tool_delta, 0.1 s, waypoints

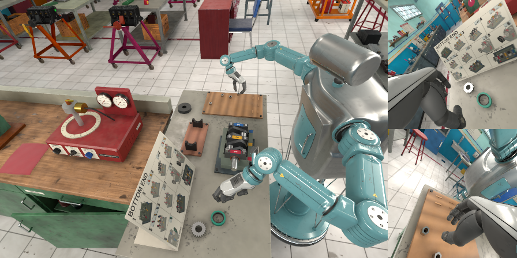R 233 874 1238, 0 100 -1, 77 0 -64, 27, tips 15 26 124, 24 68 125, 6 68 125. L 75 736 393, 0 100 0, 97 0 26, 31, tips 16 -15 108, 16 -79 109, 6 -44 74. Base. Camera 938, -5 70 71, 100 7 0

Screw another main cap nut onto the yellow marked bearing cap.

R532479522500501493499t500500500i500499500m500499500 L500500500500500502499t500500500i500500500 B500500500
